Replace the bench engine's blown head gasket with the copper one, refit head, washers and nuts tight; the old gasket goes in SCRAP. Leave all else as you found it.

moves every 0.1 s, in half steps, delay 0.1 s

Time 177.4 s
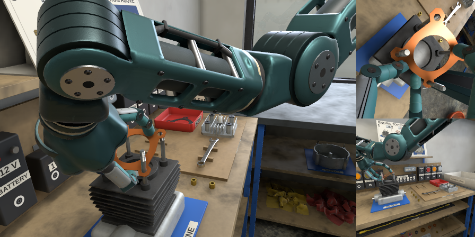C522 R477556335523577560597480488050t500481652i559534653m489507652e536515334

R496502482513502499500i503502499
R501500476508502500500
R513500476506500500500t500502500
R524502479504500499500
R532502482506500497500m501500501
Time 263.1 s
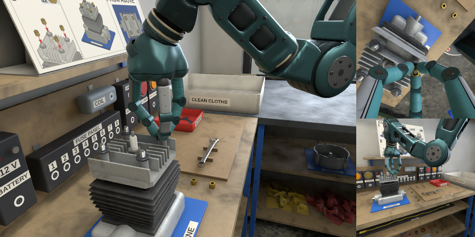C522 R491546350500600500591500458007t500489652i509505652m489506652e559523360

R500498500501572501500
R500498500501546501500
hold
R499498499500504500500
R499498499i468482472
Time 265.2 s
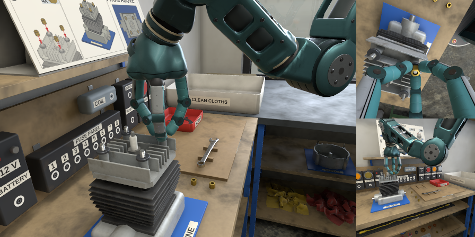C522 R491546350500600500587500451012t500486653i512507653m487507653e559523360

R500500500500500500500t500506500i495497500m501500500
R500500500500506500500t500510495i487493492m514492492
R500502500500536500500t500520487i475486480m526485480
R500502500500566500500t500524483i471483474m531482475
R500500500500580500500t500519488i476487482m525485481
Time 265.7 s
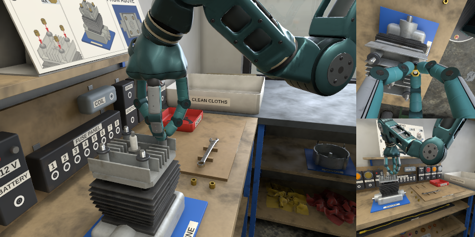C522 R491546350500600500567500425008t500488652i509505652m489507652e557521358

R500498500500576500500t500522486i474485479m528484478
R499498499501548499500t500525484i472484476m531482475
Rt500527482i471483474m534480471
R492500500500504500500i472484476
Ri473485477
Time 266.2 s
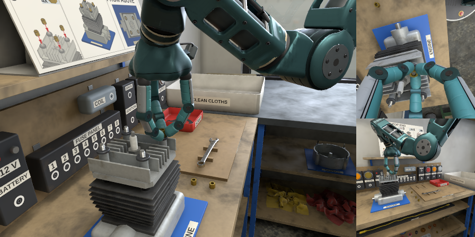C522 R492546350501600499542499409007t500488652i507504651m487507653e553519356

Ri473485477m535479471
Rt500521488i478488484m528483480
Rt500507497i492496496m510494495
Rt500499500i501500500m499500500
Rt500499500
Rt500498499i501501499m499501499
Rt500498500i500500499m499501500
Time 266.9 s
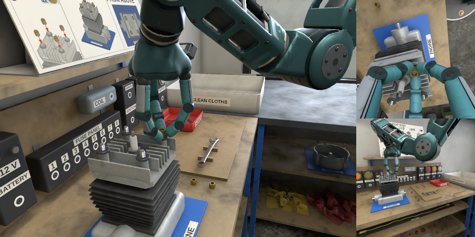C522 R492546350500600500542500409012t500486653i510506652m485509654e553518356

R499498499500496500500t500494499i504502499m496502499
R499486499500490500500t500494500i506504499
R500476503500484500500i507504500
R506468517500478500500i505503501m499501500
R513468538500476500500i502501501
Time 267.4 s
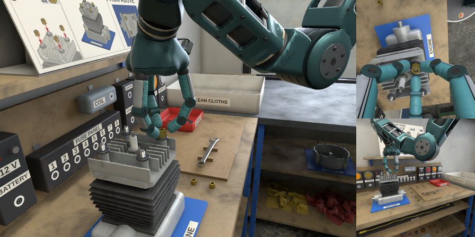C522 R492541352500600500552500414025t500480652i518510652m482511652e553518356

R524484569500478500500i500500501
R534508593500484500500
R541534597500490500500
R541556586
R537578568500504500500
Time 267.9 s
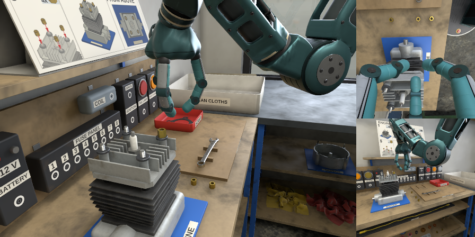C522 R501546374500600499563499422025t500480652i518510652m481511653e565526368

R530594552500512500500
R521604532501520501500
R513612518501526501500
R507614510501530501500
R503612506501534501500
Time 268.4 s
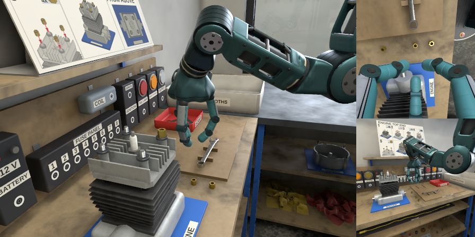C522 R506571382500600499549499413025t500480652i518510652m481511653e578530371

R501590501500528500500
R500564500500520500500
R500534500501512501500
hold
hold
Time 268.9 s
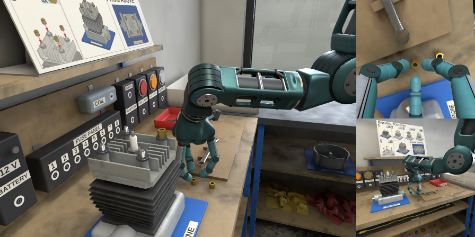C522 R506589382500600500531500405025t500480652i518510652m481511653e578530371

hold
hold
R500512500
R500524500
R500526500
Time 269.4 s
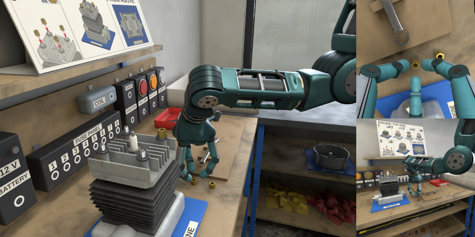C522 R507591382500600500531500405025t500480652i518510652m481511653e578530371

R500520500
R500512500
hold
hold
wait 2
Rt500502500i498499500m502499500
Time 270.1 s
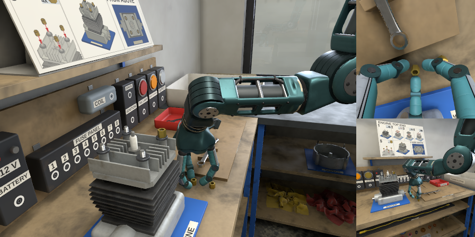C522 R506595382500600500531500405024t500481652i517510653m482510653e577530371

Rt500504500i496497500m504497500
hold
Rt500504500i496497500m505497500
Rt500504500i495497500m505497500
Rt500504500m505497500
Rt500504500i495497500m505497500
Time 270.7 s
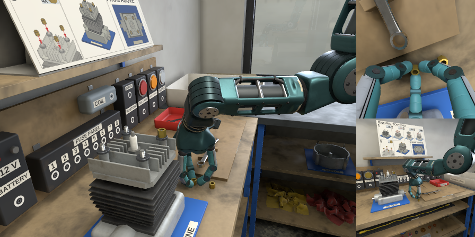C522 R506594382500600500531500405012t500486652i512507653m488507653e577530371

Rt500501500i498499499m502499499
Rt500504498i494496496m506496496
Rt500507496i490494493m510494493
Rt500508495i489493493m511493493
hold
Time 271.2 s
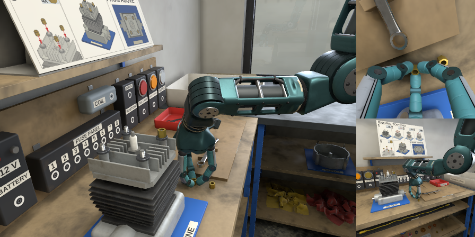C522 R506595382500600500531500405008t500487652i510506652m489506652e577530371

hold
Rt500507497
hold
hold
R500498500
